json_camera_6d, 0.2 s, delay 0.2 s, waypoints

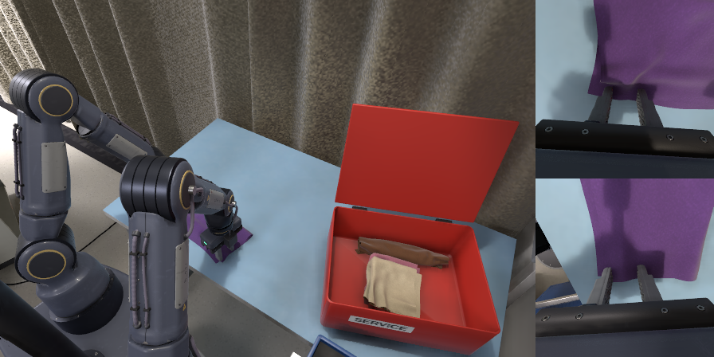R -124 210 985, 0 70 72, 67 -53 52, 34. L -304 112 1079, 1 70 72, 75 47 -47, 33. Base. Camera 868, 0 -70 -72
{"right": {"position": [-0.124, 0.210, 0.985], "rotation": [-0.745, -0.480, 0.464, 0.667, -0.535, 0.519], "gripper": 0.034}, "left": {"position": [-0.304, 0.112, 1.079], "rotation": [0.663, -0.541, 0.517, 0.748, 0.472, -0.467], "gripper": 0.033}, "base": [0.000, 0.000, 0.000]}

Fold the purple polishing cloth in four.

{"right": {"position": [-0.124, 0.199, 0.974], "rotation": [-0.738, -0.482, 0.472, 0.674, -0.528, 0.516], "gripper": 0.037}, "left": {"position": [-0.304, 0.102, 1.068], "rotation": [0.669, -0.537, 0.515, 0.743, 0.478, -0.468], "gripper": 0.036}, "base": [0.000, 0.000, 0.000]}
